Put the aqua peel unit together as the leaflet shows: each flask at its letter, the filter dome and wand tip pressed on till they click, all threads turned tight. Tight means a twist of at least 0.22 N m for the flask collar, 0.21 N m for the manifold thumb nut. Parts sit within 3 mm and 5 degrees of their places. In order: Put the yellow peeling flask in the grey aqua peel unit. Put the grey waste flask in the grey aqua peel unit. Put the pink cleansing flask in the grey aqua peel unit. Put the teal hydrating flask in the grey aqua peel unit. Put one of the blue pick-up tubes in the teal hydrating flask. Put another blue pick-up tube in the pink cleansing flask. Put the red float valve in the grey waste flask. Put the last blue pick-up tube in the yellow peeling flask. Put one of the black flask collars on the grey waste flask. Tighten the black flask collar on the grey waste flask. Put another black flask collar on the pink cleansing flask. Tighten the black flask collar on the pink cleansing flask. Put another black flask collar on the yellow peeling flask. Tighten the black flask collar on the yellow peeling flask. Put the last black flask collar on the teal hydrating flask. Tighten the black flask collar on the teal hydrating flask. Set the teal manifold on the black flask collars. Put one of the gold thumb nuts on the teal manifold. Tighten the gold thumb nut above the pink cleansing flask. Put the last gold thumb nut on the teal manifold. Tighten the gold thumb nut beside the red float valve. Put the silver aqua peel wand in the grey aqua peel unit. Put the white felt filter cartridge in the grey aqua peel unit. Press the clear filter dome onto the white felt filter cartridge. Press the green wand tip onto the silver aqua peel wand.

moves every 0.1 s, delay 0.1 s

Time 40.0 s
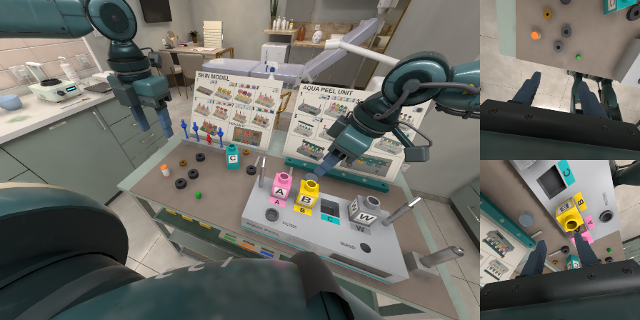C543 R550575320481597516434499425048e616517256 L450561335499600500593501463064e393503287

R452509539505505505500
R452510539505505505500e463505533
R453510539505504505500e461505530
R454510539505504504500e458509529
R454510540505504504500
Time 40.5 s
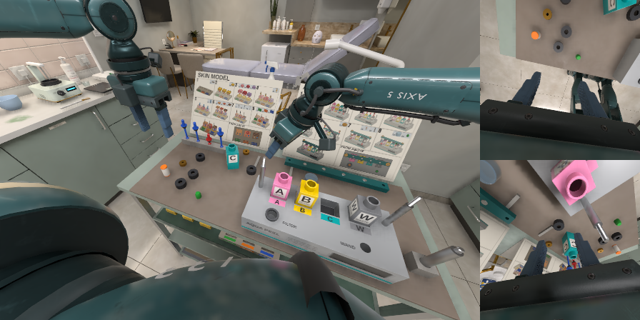C543 R524581341474593525429499430048e596520275 L450561335499600500593501463064e393503287

R453510540506504504500
R453511539506504504500
R454512539505504504500
R457513537505504504500
R469514527505503503500
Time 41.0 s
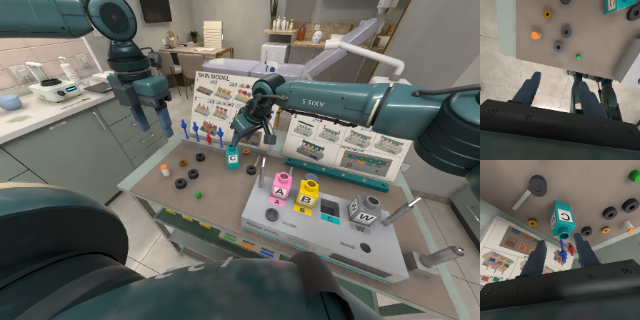C543 R502586359470589533424499435048e570529288 L450561335499600500593501463064e393503287

R482515516
R494509508502501501500
R499504503
R501500501501501500500
hold
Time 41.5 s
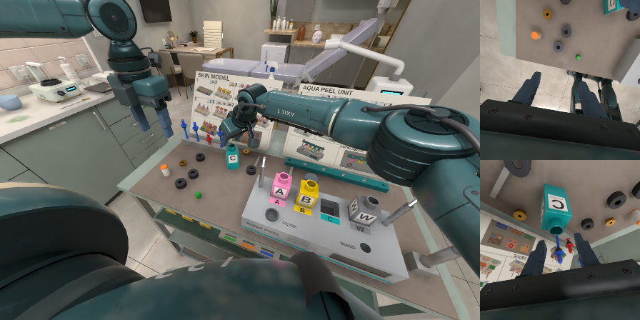C543 R492592367468587538422499437048e558536290 L450561335499600500593501463064e393503287

hold
R503505499
R505509498
R504513498
R501514499
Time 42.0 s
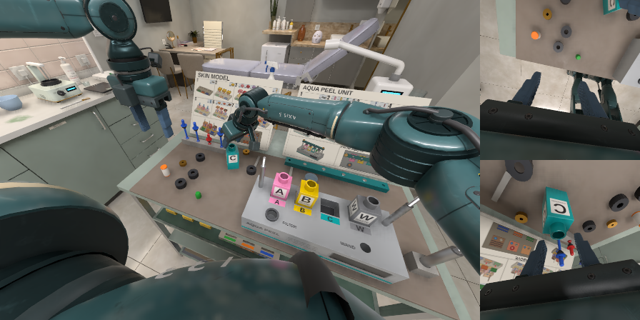C543 R493594367469587539422500438048e560536290 L450561335499600500593501463064e392503287

R500511500
R500506500
hold
R500501500
R500500500500500500471
hold
